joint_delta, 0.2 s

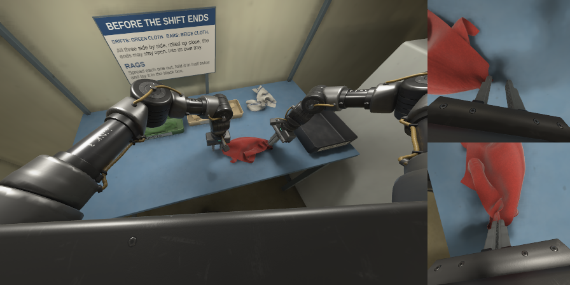R joints 89 45 -124 91 -45 13 36, 503 -321 47, -6 30 -95, 98 19 0, 2. L joints 80 -12 -116 64 -66 1 -5, 501 -41 15, 0 2 -100, -11 99 2, 30. Torso joints 838. Base. Head -3 57. Camera 119 -4 670, 54 -3 -84, -5 -100 0

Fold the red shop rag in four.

R501499500499499501501498 L499520500526500490504499 B500500500
